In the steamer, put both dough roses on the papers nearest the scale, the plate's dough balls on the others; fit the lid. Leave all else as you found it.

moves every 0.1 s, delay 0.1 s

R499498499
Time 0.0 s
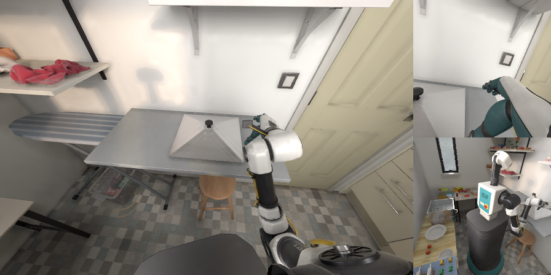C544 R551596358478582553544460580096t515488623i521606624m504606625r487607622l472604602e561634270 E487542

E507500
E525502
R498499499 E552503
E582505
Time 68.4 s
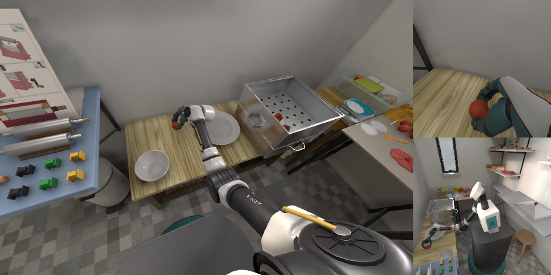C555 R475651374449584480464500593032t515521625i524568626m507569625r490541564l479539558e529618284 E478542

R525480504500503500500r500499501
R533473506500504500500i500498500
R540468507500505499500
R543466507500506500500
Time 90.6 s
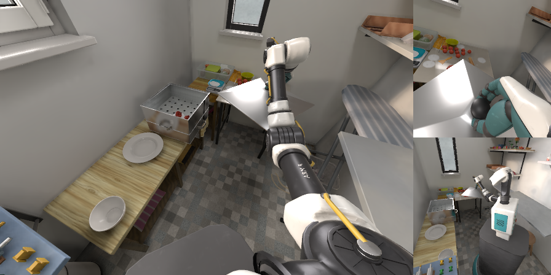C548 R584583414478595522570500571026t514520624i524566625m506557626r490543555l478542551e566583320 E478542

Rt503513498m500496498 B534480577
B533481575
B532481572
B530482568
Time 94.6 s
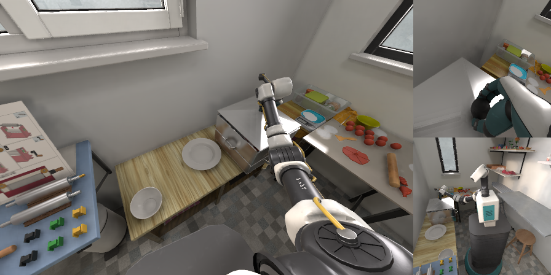C548 R588617415478595521572502569026t514521624i524566625m506557626r490543555l478542551e572598311 E478542

R500504498
R500504498
R499503498
R498501500
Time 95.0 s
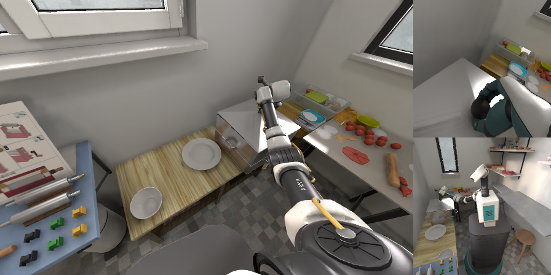C548 R588621415478595521573502569026t514521624i524566625m506557625r490543555l478542551e571599311 E478542

R498499501
R497497499
R498496496
R499496494
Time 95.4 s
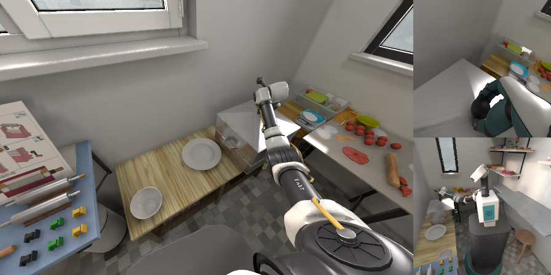C548 R587622416478595521573502569026t514521624i524566625m506557625r490543555l478542551e571599311 E478542

R501495494t503512498m500496499
R502496496
R503496498
R503496499
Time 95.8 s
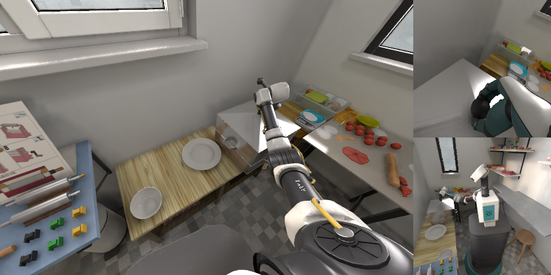C548 R588622415478595521573502569026t515521624i524566626m506558626r490543555l478542551e572600310 E478542

R503495501
R501496501
R498495501501501500500
R496496500
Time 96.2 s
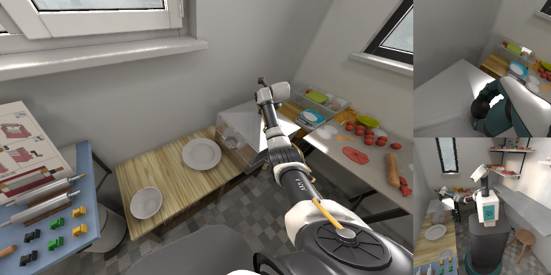C548 R589622416478595521573502568026t515521624i524566626m506557626r490543555l478542551e571599311 E478542

R496495499
R498496497
R500496496
R501500496
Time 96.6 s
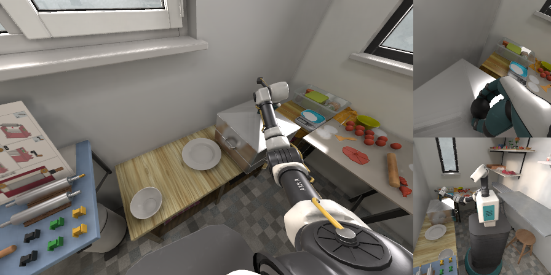C548 R588622416478595521573502568026t515521624i524566626m506557626r490543555l478542551e571599310 E478542

R500503497
R499503497
hold
hold
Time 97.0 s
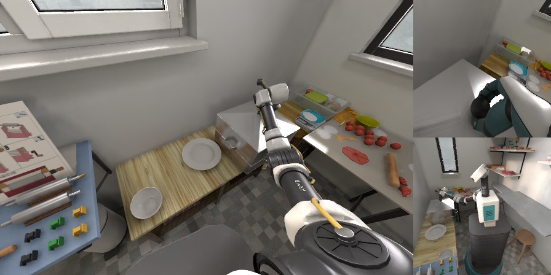C548 R589623416478595522573501568024t516522624i524565625m507557626r490543555l478542551e571600310 E478542

hold
R500496499500500500500t500511498i499495499m499495498
hold
hold
hold
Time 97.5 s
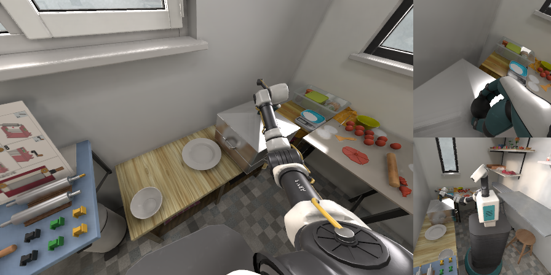C548 R589623416478595522573501568024t515522624i523565625m506557626r490543555l478542551e571600310 E478542

hold
hold
R499496498
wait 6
R500498498t500507499i500497500m500497499
Rt500501500i500499500m500499500
Rt500498500i500502500m500502500
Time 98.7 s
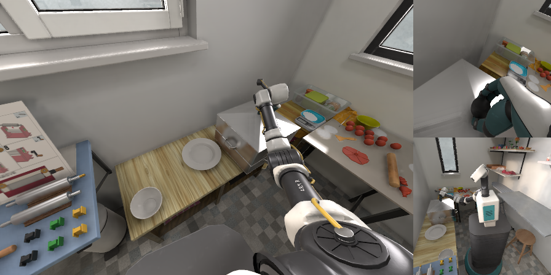C548 R589623415478595522573501568025t515521624i524566626m506558626r490543555l478542551e572600310 E478542

Rt500496500i500504500m500504500
Rt500493500i500508500m500512500r500499502l500499501
Rt500485499i500515499m500522499r501497503l500500503
Rt500491500m500520499r500499506l500499504
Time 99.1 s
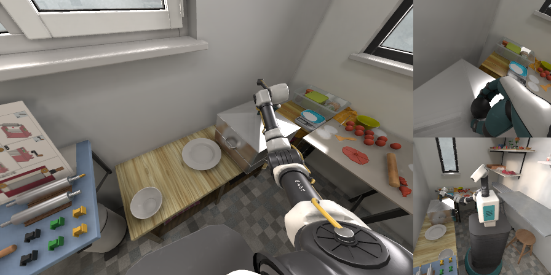C548 R589623416478595522573501568045t515513624i524575626m506570626r490541557l478541552e572600310 E478542

Rt500498500i500507500r500499504l501498506
hold
Rr500501504l500500502
R499496498r500501504l500500502
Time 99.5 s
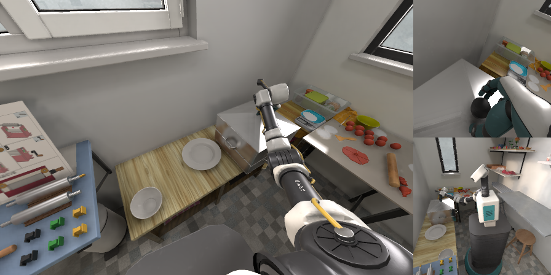C548 R589623416478595522573501568057t515511624i524582626m506583625r490540562l478540558e572600310 E478542

R501491497
R503485495r500500502
R505478494r500499501l501499501
R506470492499500500500
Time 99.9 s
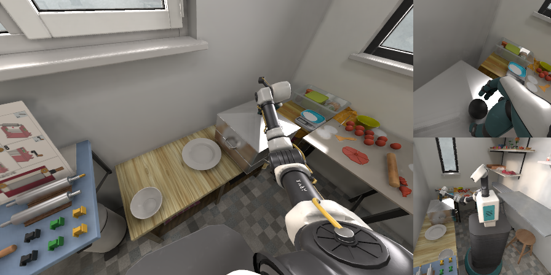C548 R590618414478595522573501568056t515511624i524582626m506583625r490541566l478539560e573599310 E478542

R508460490
R509455489
R510454489
R508460490
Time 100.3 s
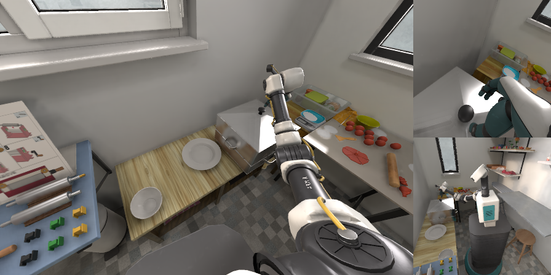C548 R594601411478595521573502568056t515511624i524582626m506583625r490540566l479539560e578593312 E478542

R505470492
R503481495
R501490497
R500496498
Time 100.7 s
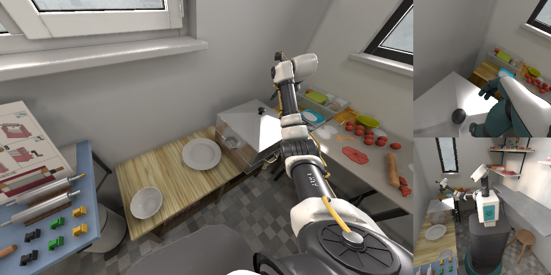C548 R596593409478595521573502568056t515511624i524582626m506583625r490540566l479539560e579589313 E478542

hold
hold
hold
hold
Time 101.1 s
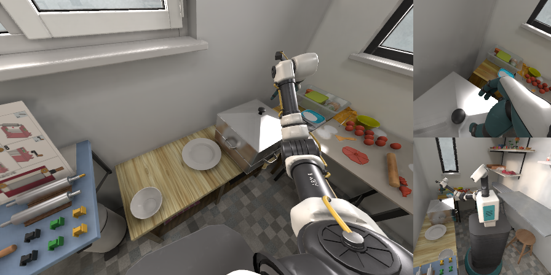C548 R596593409478595521573502568056t515511624i524582626m506583625r490540566l479539560e579589313 E478542

hold
hold
hold
hold
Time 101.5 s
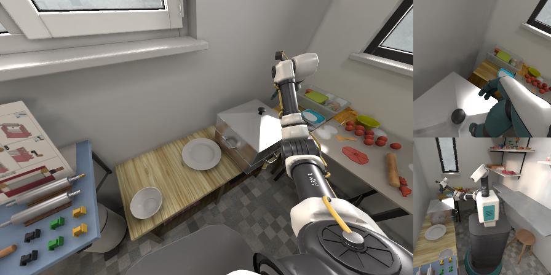C548 R596593409478595521573502568056t515511624i524582626m506583625r490540566l479539560e579589313 E478542

done
